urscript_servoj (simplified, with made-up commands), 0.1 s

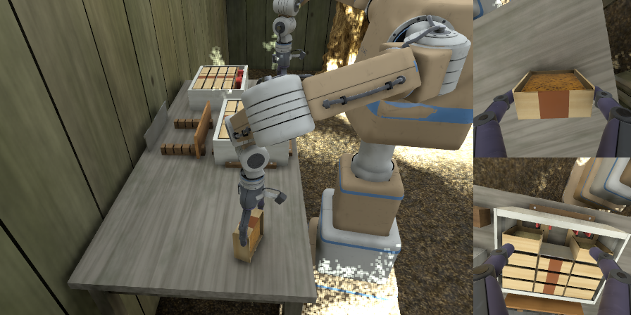R joints 108 46 -117 118 -72 5 52, 340 -308 236, 0 0 -100, -30 95 0, 111, tips 0 -64 147, 0 63 147. L joints 88 41 -124 105 -56 -11 52, 333 306 99, 0 0 -100, 18 98 0, 103, tips 0 62 147, 0 -57 147. Torso joints 630. Base. Camera 212 857 728, 22 -78 -58, -97 -24 -4
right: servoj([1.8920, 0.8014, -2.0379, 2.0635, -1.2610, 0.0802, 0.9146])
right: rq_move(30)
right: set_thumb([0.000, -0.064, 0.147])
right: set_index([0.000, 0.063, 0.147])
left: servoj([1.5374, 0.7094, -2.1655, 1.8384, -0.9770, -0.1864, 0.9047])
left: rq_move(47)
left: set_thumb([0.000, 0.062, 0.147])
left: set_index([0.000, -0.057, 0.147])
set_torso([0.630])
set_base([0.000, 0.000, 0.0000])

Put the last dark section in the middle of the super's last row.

right: servoj([1.8922, 0.8019, -2.0378, 2.0644, -1.2610, 0.0800, 0.9150])
right: rq_move(32)
left: servoj([1.5748, 0.7270, -2.1537, 1.8811, -1.0120, -0.1732, 0.9282])
left: rq_move(77)
left: set_thumb([0.000, 0.046, 0.148])
left: set_index([0.000, -0.036, 0.147])
